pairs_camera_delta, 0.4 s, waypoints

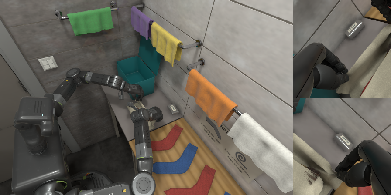R 43 125 1025, 6 55 84, 71 -61 35, 0, tips 12 43 124, 20 51 126, 4 55 124, -13 48 121, -27 50 110. L -48 15 1118, 15 60 79, -97 24 0, 0, tips 14 -40 125, 19 -53 126, 4 -48 126, -12 -47 122, -28 -49 109. Base. Camera 1755, 0 -69 -73

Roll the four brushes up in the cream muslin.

R: position x=-30 y=+14 z=-7 rotation rx=+2.2 ry=+2.8 rz=-2.1 thumb thumb_x=+5 thumb_y=+19 thumb_z=-8 index index_x=+0 index_y=-13 index_z=-6 middle middle_x=+0 middle_y=-3 middle_z=-1 ring ring_x=+0 ring_y=-1 ring_z=+0 little little_x=+0 little_y=-1 little_z=+0 | L: position x=-30 y=+18 z=-3 rotation rx=+0.4 ry=+1.8 rz=-3.5 thumb thumb_x=+3 thumb_y=-23 thumb_z=-10 index index_x=+0 index_y=+15 index_z=-6 middle middle_x=+1 middle_y=+6 middle_z=-3 ring ring_x=+0 ring_y=+0 ring_z=+0 little little_x=+0 little_y=+0 little_z=+0 | base forward=+0 left=+0 turn_left=+0.0
